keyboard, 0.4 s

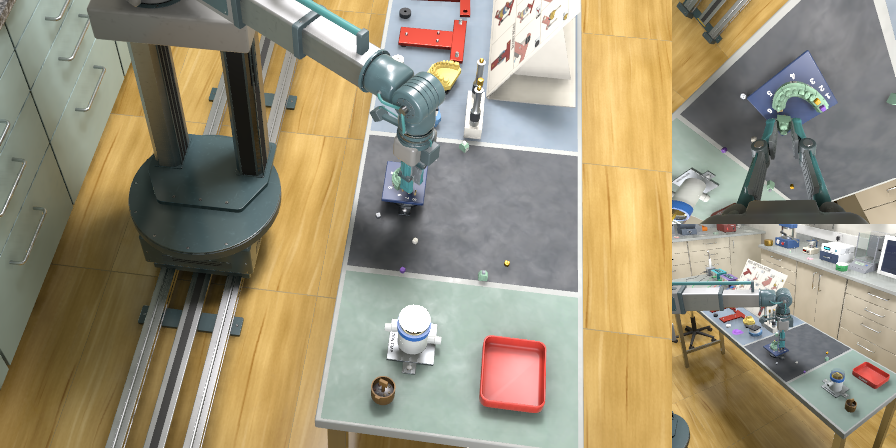R 132 1432 1174, 0 100 0, 68 0 73, 17. Base. Camera 2367, -1 80 60, 100 1 0

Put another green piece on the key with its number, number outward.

> a3 f6 q4 x2
